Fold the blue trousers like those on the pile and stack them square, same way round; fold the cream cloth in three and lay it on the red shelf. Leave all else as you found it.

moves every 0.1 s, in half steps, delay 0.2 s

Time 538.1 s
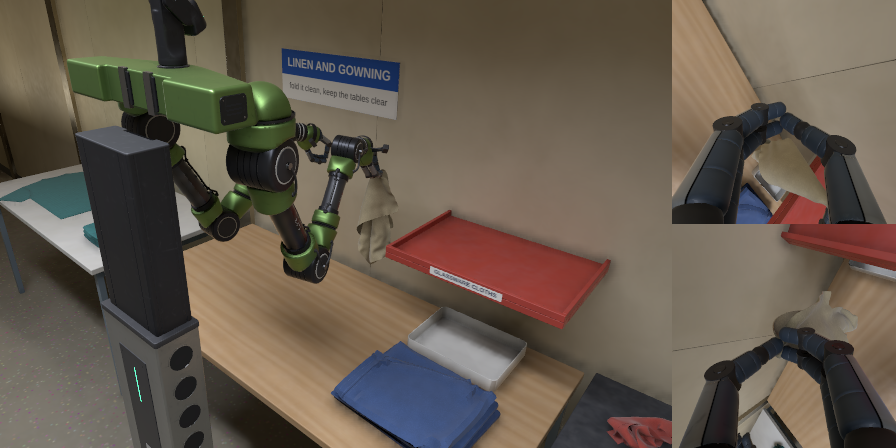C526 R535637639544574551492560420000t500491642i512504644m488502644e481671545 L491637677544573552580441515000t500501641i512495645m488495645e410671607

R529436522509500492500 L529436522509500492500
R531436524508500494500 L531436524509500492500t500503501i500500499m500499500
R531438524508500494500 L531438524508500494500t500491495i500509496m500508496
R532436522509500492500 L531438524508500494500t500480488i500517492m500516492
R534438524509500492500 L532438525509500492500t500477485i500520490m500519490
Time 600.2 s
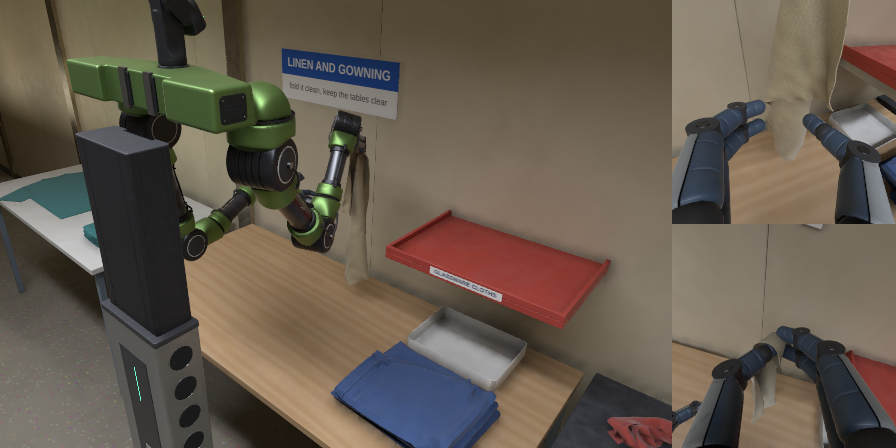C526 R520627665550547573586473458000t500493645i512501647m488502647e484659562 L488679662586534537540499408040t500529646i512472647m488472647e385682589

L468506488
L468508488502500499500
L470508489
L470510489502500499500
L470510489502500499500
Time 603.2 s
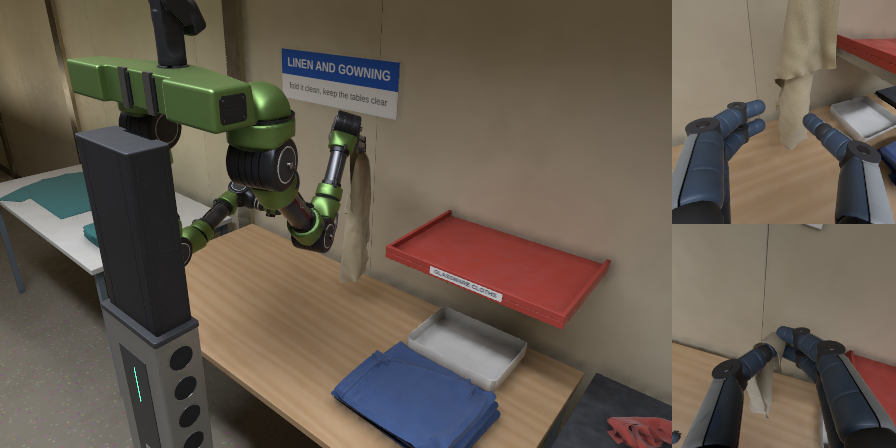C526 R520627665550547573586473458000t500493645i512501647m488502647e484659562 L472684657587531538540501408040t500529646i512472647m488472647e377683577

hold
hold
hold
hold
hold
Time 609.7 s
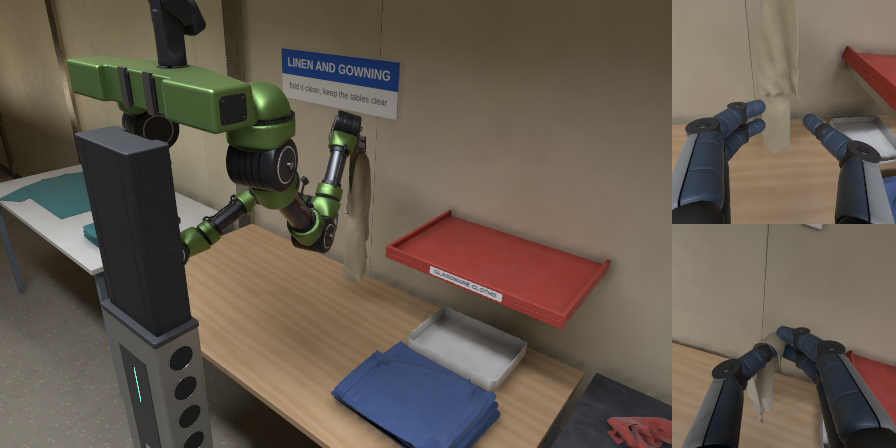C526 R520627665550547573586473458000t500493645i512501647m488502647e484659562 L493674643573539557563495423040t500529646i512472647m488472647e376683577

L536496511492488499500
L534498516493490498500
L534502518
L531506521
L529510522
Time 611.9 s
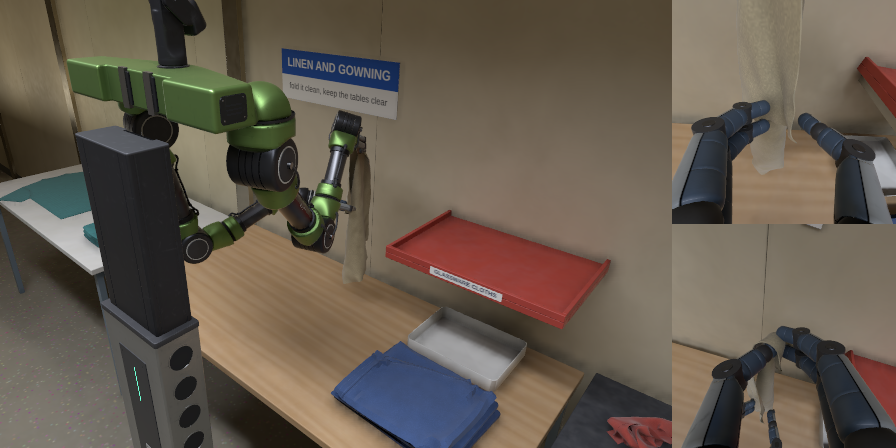C526 R520627665550547573586473458000t500493645i512501647m488502647e484659562 L511679654569541560569490428027t500523645i512478647m488479647e391681587

L504496499t500495500i500505500m500505500
L502496499t500495500i500505500m500505500
Lt500495500i500505500m500506500
Lt500495500i500505500m500506500
Lt500495500i500505500m500506500
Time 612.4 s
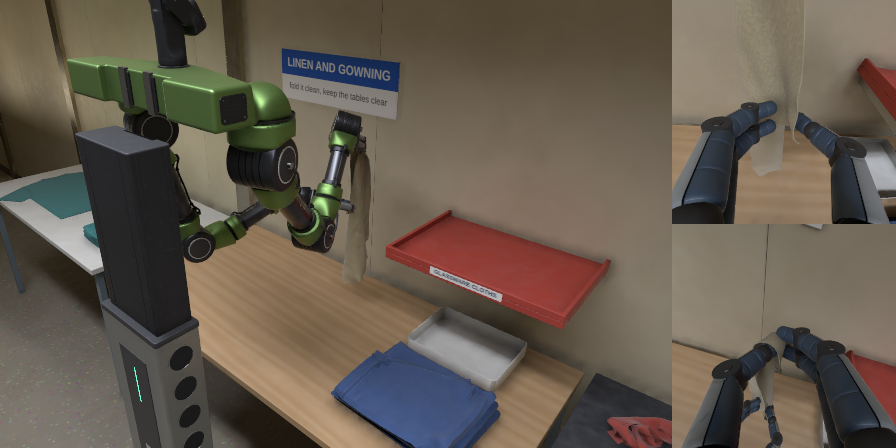C526 R520627665550547573586473458000t500493645i512501647m488502647e484659562 L512678655569541560569490428012t500515645i512485647m488486647e392681587

Lt500495500i500505500m500506500
Lt500495500i500505500m500506500
Lt500495500i500505500m500506500
Lt500495500i500505500m500506500
Lt500494499i500506499m500506499
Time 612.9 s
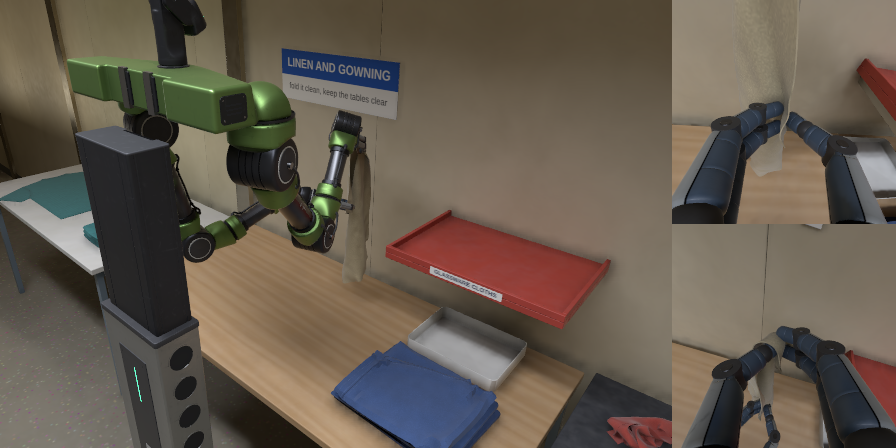C526 R520627665550547573586473458000t500493645i512501647m488502647e484659562 L512678655569541560569490428000t500508646i512492647m488494647e392681587

Lt500498499i500507499
Lt500487493i500510495m500512494
Lt500476487i500518491m500520490
Lt500469480i500523486m500525485
hold
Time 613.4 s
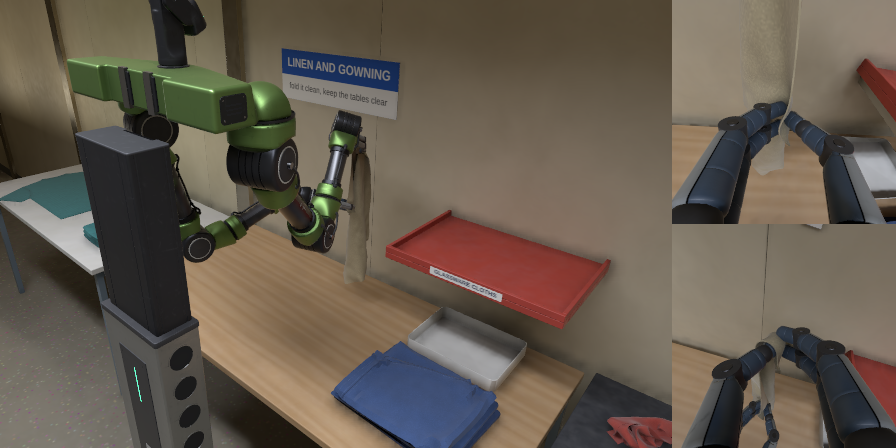C526 R520627665550547573586473458000t500493645i512501647m488502647e484659562 L512678655569541560569490428000t500507646i512495647m488496648e392681587

Lt500472482
Li500522488
hold
hold
hold
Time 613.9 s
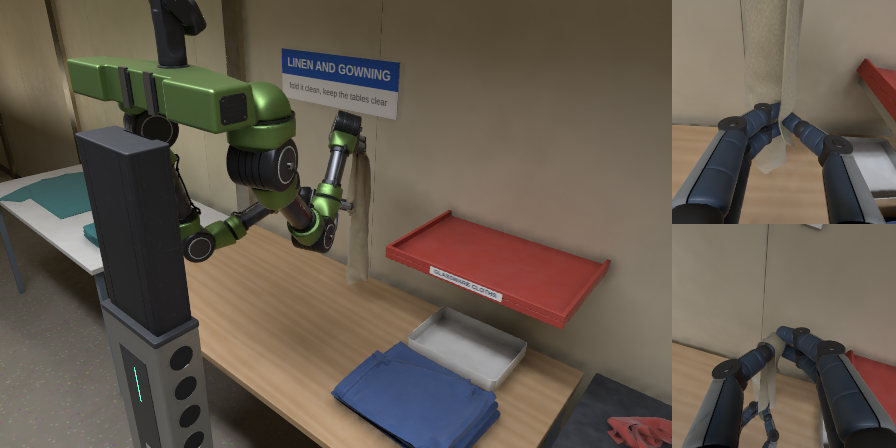C526 R520627665550547573586473458000t500493645i512501647m488502647e484659562 L512678655569541560569490428000t500505645i512496647m488497647e392681587

hold
hold
hold
hold
hold
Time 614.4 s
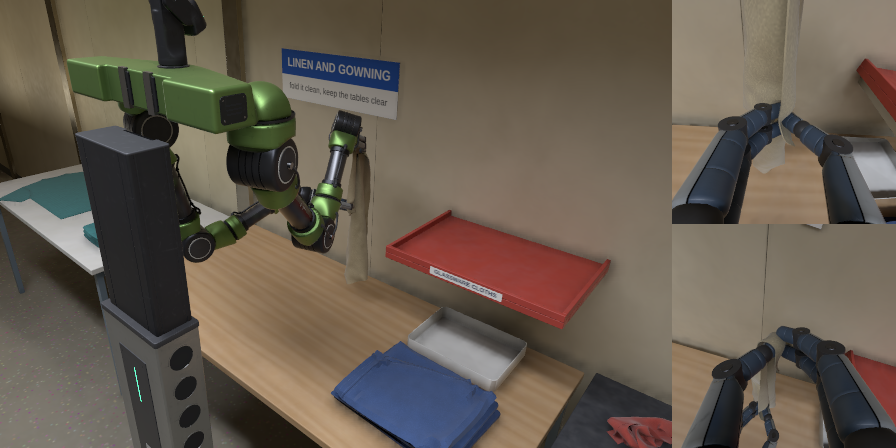C526 R520627665550547573586473458000t500493645i512501647m488502647e484659562 L512678655569541560569490428000t500505645i512496647m488497647e392681587

hold
hold
hold
hold
hold
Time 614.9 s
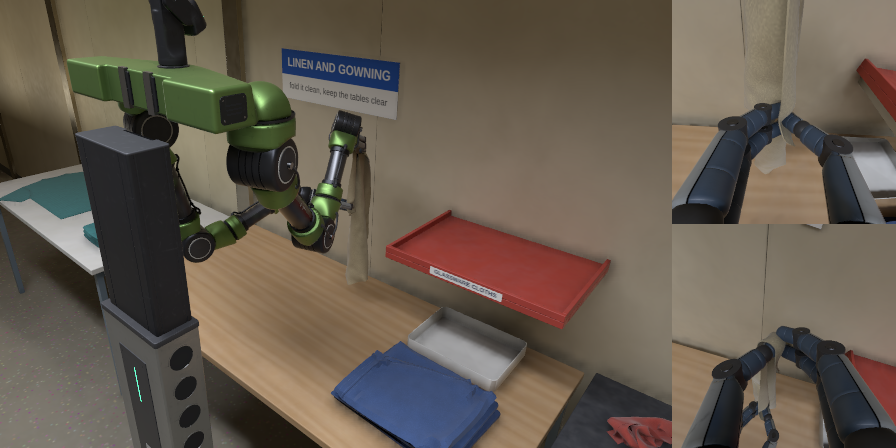C526 R520627665550547573586473458000t500493645i512501647m488502647e484659562 L512678655569541560569490428000t500505645i512496647m488497647e392681587

hold
hold
R500498494 L494496502501500502500
R504498492500500497500 L487492509505502503500
R510498487 L479484518510504505500
R514498483500498494500 L473478523514506507500
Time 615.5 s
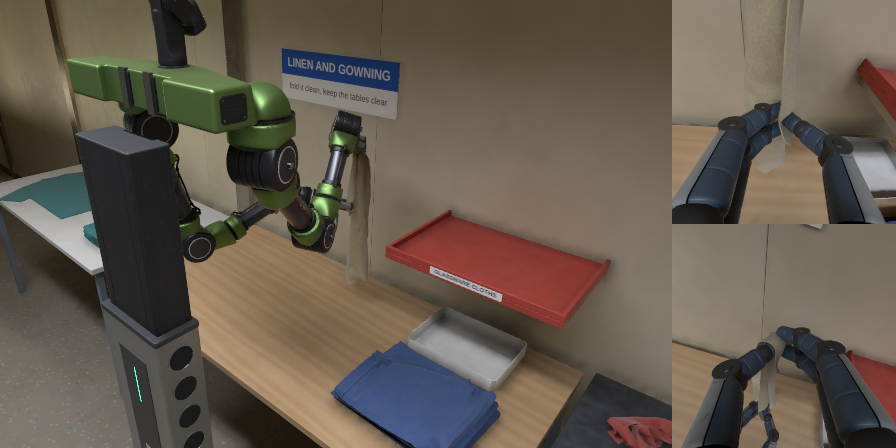C526 R521627665550547573586473458000t500493645i512501647m488502647e484659562 L512678655569541560569490428000t500505645i512496647m488497647e392681588

R519496482502498493500 L469472529516506510500
R520494480501498492500 L466466531518508511500
R523494481501498492500 L466462534518508511500
R523492481499498490500 L468460533519508513500
R521492482501498492500 L469458532519508513500
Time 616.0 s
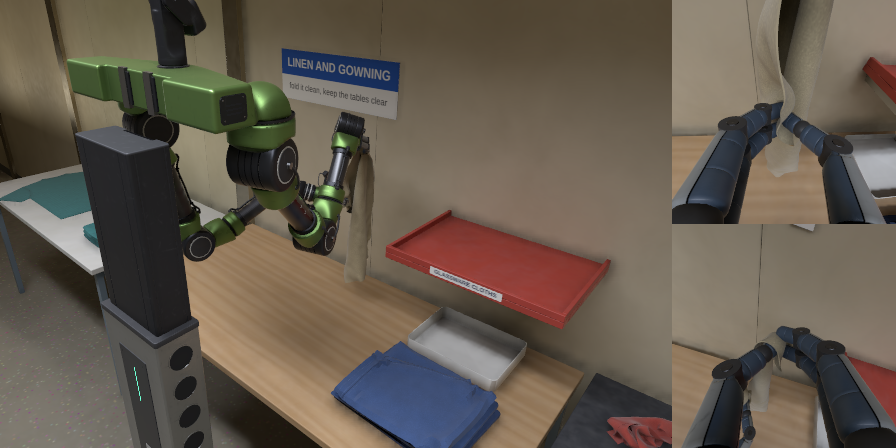C526 R524627662551544573586469459000t500493645i512501647m488502647e486660560 L506673661569539561566502425000t500505645i512496647m488497647e392680590

R521490482502498490500 L470454533520508512500
R520490483501498492500 L473452530519508510500
R521490485499498490500 L475450529519508510500
R521488485499498490500 L478448527519508513500
R521488485502498490500 L481446527519508513500
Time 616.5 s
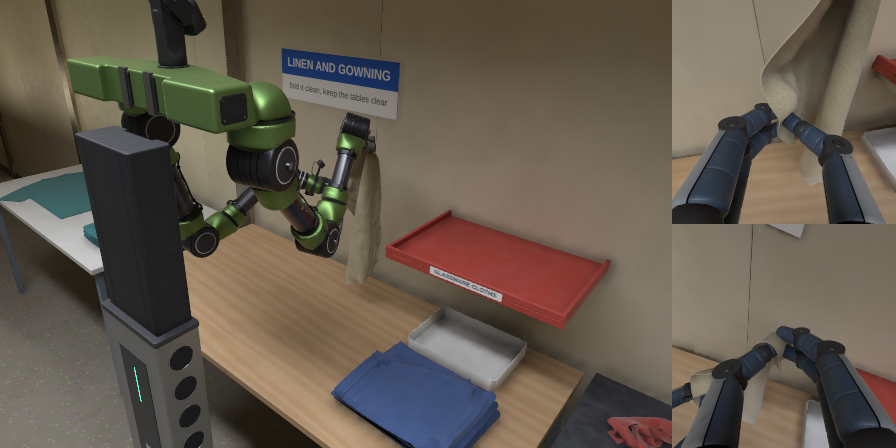C526 R529625658553541575584464460000t500493645i512500647m488502647e488661558 L500664668570536562560518422000t500505645i512496646m488497647e395679594

R520486486502498490500 L484444524519506510500
R518486490502500487500 L487444524516504507500
R518482490501500486500 L490444522517502504500
R516482491501500486500 L494442524515500503500
R516480491502500487500 L497444524514498504500
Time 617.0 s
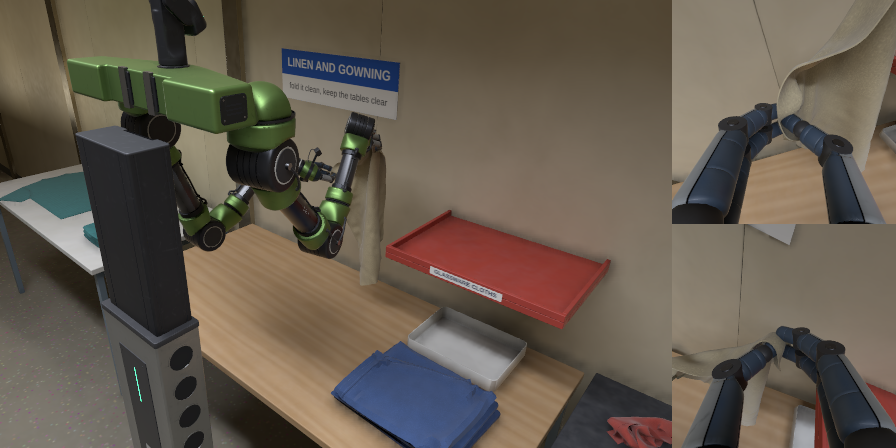C526 R533623656555536575582458461000t500493645i512500646m488502647e489661558 L497653674570533563555532423000t500505645i512497646m488497647e399677601

R516480494501500489500 L498442525514498504500
R516478494501500489500 L499442524514498504500
R515478495501500489500 L499442524513500502500
R515476495501500489500 L501442523513500502500
R514474498502500490500 L503442521513500502500i500521488
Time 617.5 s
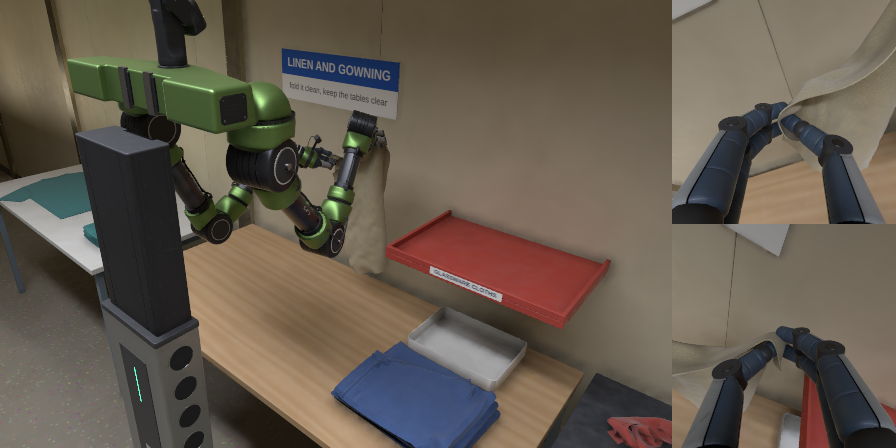C526 R537619655558530576578451461000t500493645i512500646m488502647e491660558 L497642679569528567554541427000t500505645i512497646m488497647e404673607

R514474498502500490500 L505442522513500502500
R514474498502500490500 L505442522513500502500
R514474498501500489500 L507442520513500502500
R514472498501500489500 L508442519513500502500
R516472500501500489500 L510442518513500502500
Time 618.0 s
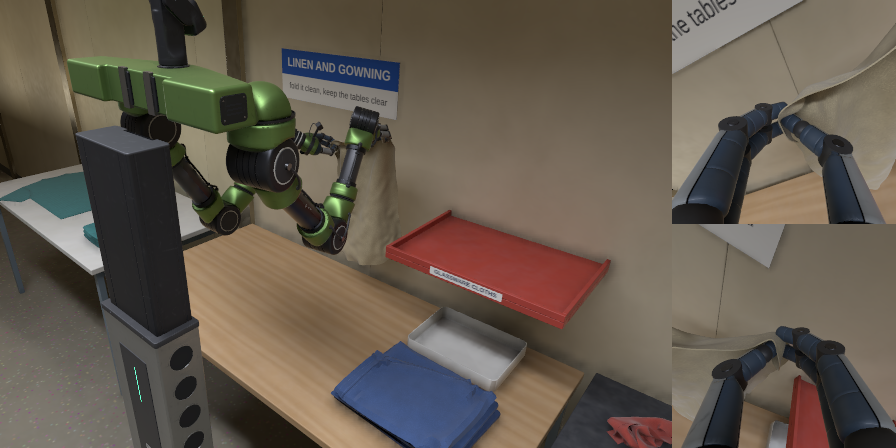C526 R540614655560525576574446460000t500493645i512500646m488502647e493658560 L498630685569523569553548431000t500505645i512497646m488497647e409669614

R516470500502500490500 L510442518513498502500
R514470501502500490500 L511440517513498502500
R514468501502500490500 L513440515513498502500
R514466504502500490500 L514440514511500501500
R514466504502500490500 L514440514510500502500
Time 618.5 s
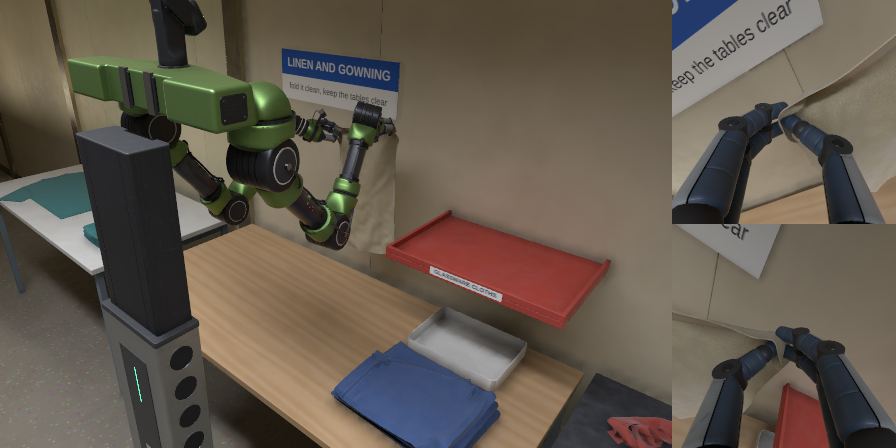C526 R544608656561520576570441460000t500493645i512500646m488502647e495655562 L500618689568518571553555435000t500505645i512497646m488497647e415663620

R514464504 L514440514510498502500
R515460505502502493500 L516442515
R515460505502502493500 L516442515508498501500
R516458507502502493500 L516440513508498501500
R516456507502500493500 L516442513508498501500
